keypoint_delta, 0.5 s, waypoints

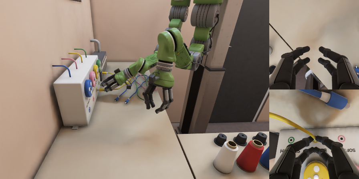R -171 402 796, -85 52 0, 0 0 -100, 3, tips 18 -8 146, 18 11 147, -18 5 147, -18 -6 147. L 89 337 495, -15 97 -21, -78 1 62, 24, tips 18 20 146, 18 -20 147, -18 -20 147, -18 20 146. Base. Camera 474, 1 47 89, 100 -2 0

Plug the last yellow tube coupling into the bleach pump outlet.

R482495498508512497508512506t500515493i500477489m500477487r500523487 L500500501496500501503500495t500500500i500500500m500500500r500501500 B500500500
